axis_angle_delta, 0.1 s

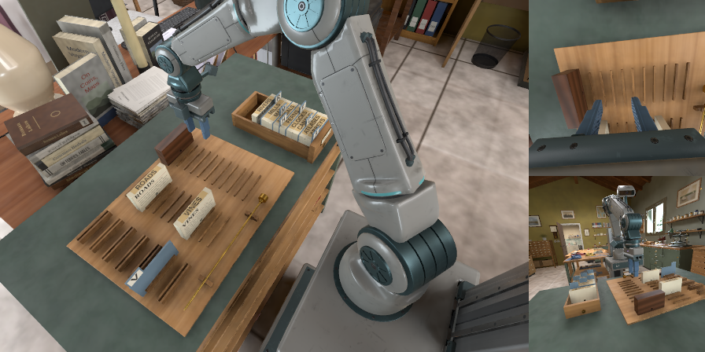R 611 -123 140, 0 0 -100, -100 2 0, 44. Base. Camera 156 260 697, 32 -50 -81, -86 -52 -2

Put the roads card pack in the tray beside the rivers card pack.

position: 1.6 5.3 -0.1; rotation: 0.22 -0.14 0.97 0.2
base: 0.0 0.0 0.0
